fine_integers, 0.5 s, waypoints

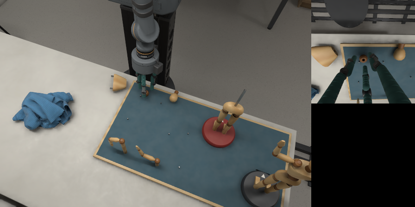R 308 151 51, 13 3 -99, -68 73 -7, 44. Base. Camera 800 379 891, -46 -17 -87, -36 93 1
30801,15124,5091,-11065,27962,-315,4396,0,0,0

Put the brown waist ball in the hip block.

30978,15107,3630,-11060,27964,-281,4398,1,-1,0
